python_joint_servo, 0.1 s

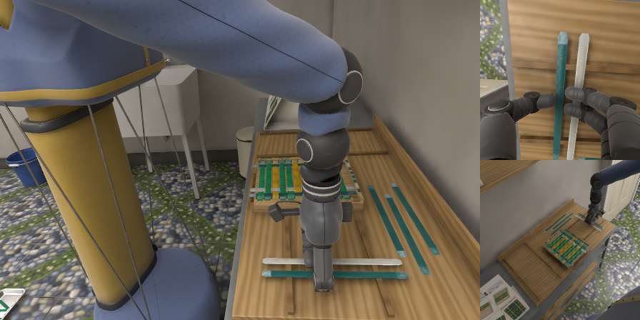R joints 92 45 -121 97 -60 -3 37, 746 -343 27, 0 0 -100, -24 97 0, 14, tips 0 -19 159, 15 17 160, -15 17 160. Torso joints 822. Base. Camera 797 -789 499, -34 82 -46, 94 34 -9
arm.servo_j([1.602, 0.792, -2.110, 1.699, -1.052, -0.047, 0.642])
arm.gripper.move(0.014)
arm.move_thumb(0.000, -0.019, 0.159)
arm.move_index(0.015, 0.017, 0.160)
arm.move_middle(-0.015, 0.017, 0.160)
torso.move(0.822)
base.move(0.000, 0.000, 0.000)

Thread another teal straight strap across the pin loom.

arm.servo_j([1.597, 0.793, -2.109, 1.700, -1.047, -0.054, 0.641])
arm.move_index(0.015, 0.017, 0.161)
